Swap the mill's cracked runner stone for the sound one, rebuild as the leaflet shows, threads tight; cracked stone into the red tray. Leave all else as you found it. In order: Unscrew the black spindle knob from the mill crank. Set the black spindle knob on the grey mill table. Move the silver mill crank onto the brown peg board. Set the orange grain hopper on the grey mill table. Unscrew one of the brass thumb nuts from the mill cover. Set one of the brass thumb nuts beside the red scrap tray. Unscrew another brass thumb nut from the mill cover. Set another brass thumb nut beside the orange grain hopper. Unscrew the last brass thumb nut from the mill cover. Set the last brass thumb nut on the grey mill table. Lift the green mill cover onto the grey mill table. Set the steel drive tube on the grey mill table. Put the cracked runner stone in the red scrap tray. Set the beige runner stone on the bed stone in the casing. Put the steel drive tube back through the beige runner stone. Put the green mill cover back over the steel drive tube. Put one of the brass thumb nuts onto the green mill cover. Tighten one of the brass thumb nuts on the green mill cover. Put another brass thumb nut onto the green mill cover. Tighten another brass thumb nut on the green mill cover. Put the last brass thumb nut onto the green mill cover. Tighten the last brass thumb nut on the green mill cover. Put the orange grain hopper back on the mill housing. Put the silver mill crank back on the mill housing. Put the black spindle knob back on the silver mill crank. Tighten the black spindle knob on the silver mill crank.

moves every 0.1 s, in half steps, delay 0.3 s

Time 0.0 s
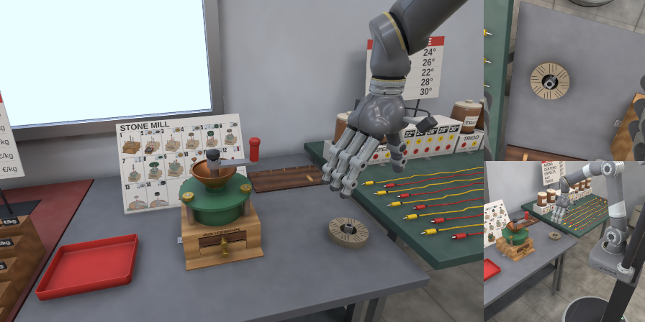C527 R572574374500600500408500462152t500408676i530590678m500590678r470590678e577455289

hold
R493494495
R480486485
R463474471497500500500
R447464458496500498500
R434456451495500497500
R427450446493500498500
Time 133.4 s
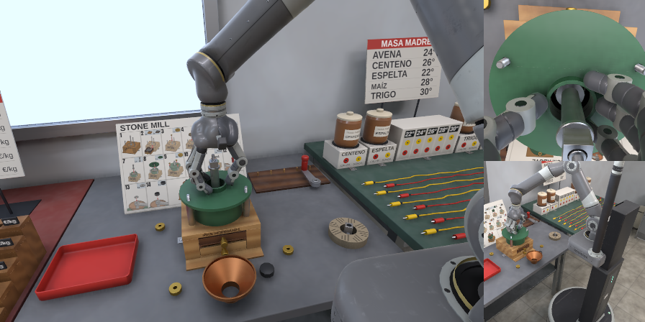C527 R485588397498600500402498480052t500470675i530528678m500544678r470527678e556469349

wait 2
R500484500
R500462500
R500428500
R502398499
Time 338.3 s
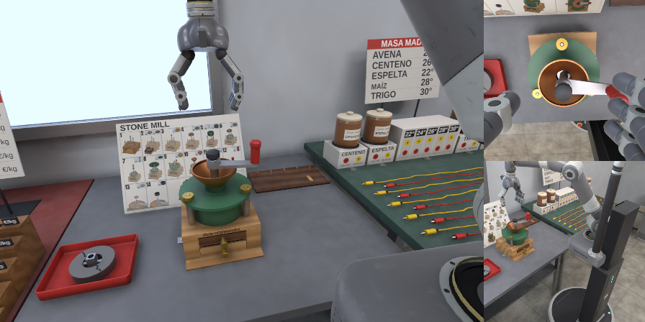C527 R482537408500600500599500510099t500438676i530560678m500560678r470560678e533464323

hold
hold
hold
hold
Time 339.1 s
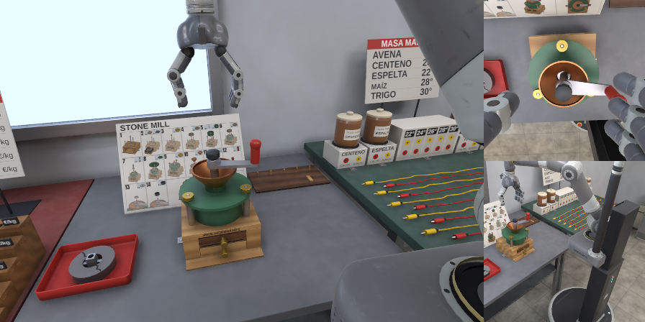C527 R482537408500600500599500510099t500438676i530560678m500560678r470561678e533465323

done
